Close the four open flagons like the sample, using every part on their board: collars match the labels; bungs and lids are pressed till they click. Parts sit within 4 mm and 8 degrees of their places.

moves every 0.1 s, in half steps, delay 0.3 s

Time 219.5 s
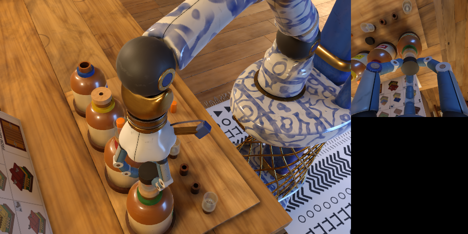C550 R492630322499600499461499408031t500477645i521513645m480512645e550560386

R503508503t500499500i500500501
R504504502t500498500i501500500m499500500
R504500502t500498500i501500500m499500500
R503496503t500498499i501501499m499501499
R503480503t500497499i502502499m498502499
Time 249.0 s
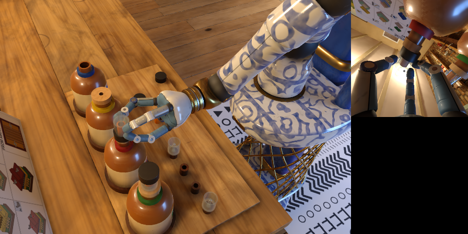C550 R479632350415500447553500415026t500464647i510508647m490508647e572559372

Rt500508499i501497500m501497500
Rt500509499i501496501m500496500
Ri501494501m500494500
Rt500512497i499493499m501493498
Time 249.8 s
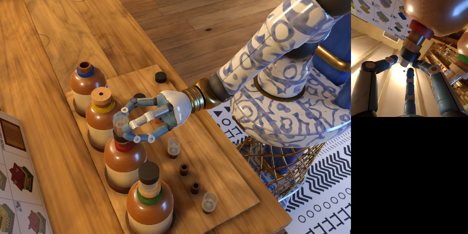C550 R479632350415500447553500415026t500464648i510508648m490508648e572559372

hold
hold
R502496501
R502490501
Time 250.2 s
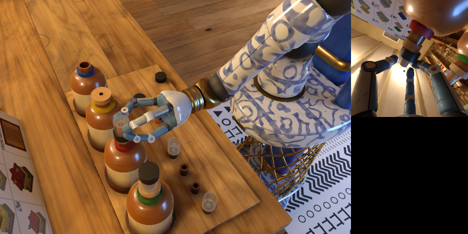C550 R479632350415500447553500415025t500464648i510508648m490508647e572559372

R504482502
R504476502
R504470502
R504468502
R504476502
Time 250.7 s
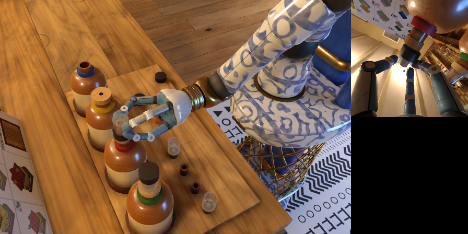C550 R479629350415500447553500415025t500464648i510507648m490508647e574556376

R502486501504500502500
R502494501517500511500
R504496502532500522500
R504500502544500529500
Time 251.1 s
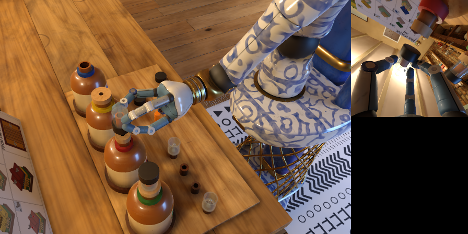C550 R479624350415500447553500415025t500464648i510507648m490508647e576552381

R504500502550500531500
R504500502555500536500e514538445
R504500502558500537500
R502500501561500541500
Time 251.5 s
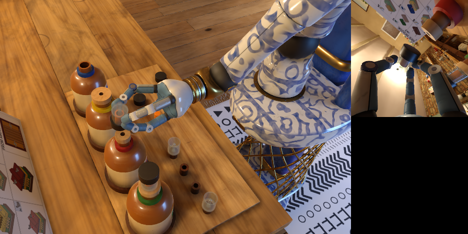C550 R479623350415500447551530419025t500464648i510507648m490508647e579554377

R501500503565502542500
R504502502567502543500
R504502502569500544500
R501502503570500546500
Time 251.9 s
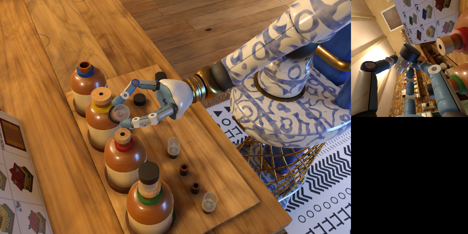C550 R479623350416500446537573443025t500464648i510508648m490508647e586560368

R501500503570500546500
R504500502570500546500
R504500502570502544500
R501502503570502544500
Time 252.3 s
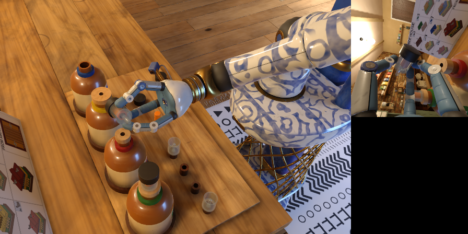C550 R479623350416500446508599488025t500464648i510508648m490508647e594574356

R501500503568500545500
R501502503566500545500
R502502505565500542500e502640464
R502500505563500541500e496674472
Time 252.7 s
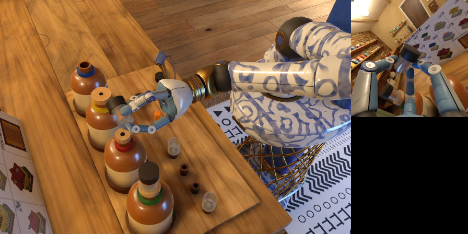C550 R479623350415501447476589539025t500464648i510507648m490508647e601593347

R501500503559500540500e490686487
R501500503556500536500e480654502
R501500503551500534500
R501500503545500532500
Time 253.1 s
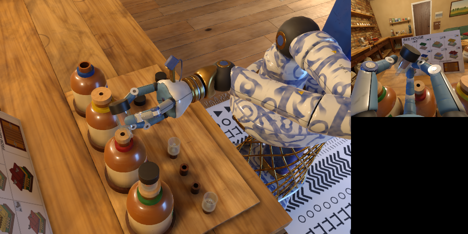C550 R479623350416501446454550573025t500464648i510507648m490508647e604625342

R500500504540500528500
R496502516525500517500
R489506526
R485508531e452502495
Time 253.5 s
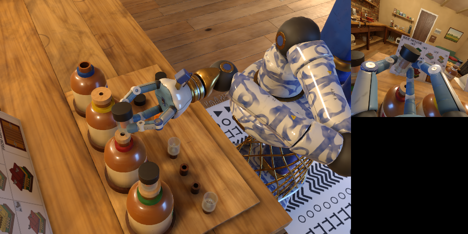C550 R479623350416500447447509584025t500464648i510507648m491508647e602644344

R485508531e456486491
R490516524e465496496
R496524516e478510502
R499522508
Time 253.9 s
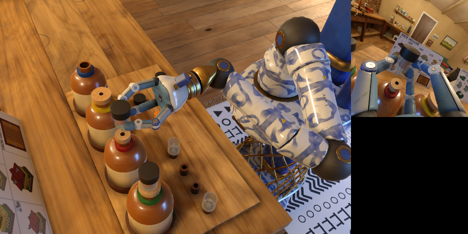C550 R476624354415500447447500585025t500464648i510507648m491508647e595646344

R501516503
R504510502
R504504502
hold
